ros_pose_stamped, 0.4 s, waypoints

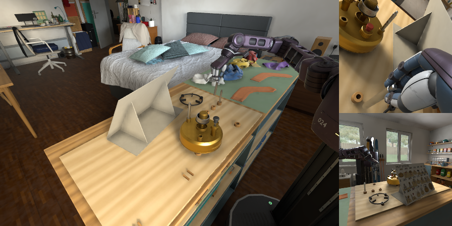R 361 -418 217, 0 0 -100, 86 51 0, 0, tips 11 33 104, 21 49 106, 5 40 103, -8 35 48, -18 35 43. Base. Camera 627 379 573, -1 -82 -58, -100 2 -1
pose: {position: {x: 0.3613, y: -0.4181, z: 0.2170}, orientation: {x: 0.495, y: 0.869, z: -0.001, w: 0.001}}
gripper: {position: 0.0000}
thumb: {thumb_x: 0.0112, thumb_y: 0.0327, thumb_z: 0.1039}
index: {index_x: 0.0210, index_y: 0.0492, index_z: 0.1056}
middle: {middle_x: 0.0051, middle_y: 0.0397, middle_z: 0.1030}
ring: {ring_x: -0.0082, ring_y: 0.0351, ring_z: 0.0475}
little: {little_x: -0.0183, little_y: 0.0351, little_z: 0.0429}
base: {forward: 0.0000, left: 0.0000, turn_left: 0.000}

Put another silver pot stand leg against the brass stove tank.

pose: {position: {x: 0.4014, y: -0.3290, z: 0.2847}, orientation: {x: 0.463, y: 0.886, z: 0.003, w: -0.001}}
thumb: {thumb_x: 0.0143, thumb_y: 0.0472, thumb_z: 0.0989}
index: {index_x: 0.0178, index_y: 0.0369, index_z: 0.1006}
middle: {middle_x: 0.0045, middle_y: 0.0362, middle_z: 0.1013}
ring: {ring_x: -0.0082, ring_y: 0.0359, ring_z: 0.0468}
little: {little_x: -0.0181, little_y: 0.0351, little_z: 0.0429}
base: {forward: -0.0002, left: -0.0007, turn_left: 0.000}
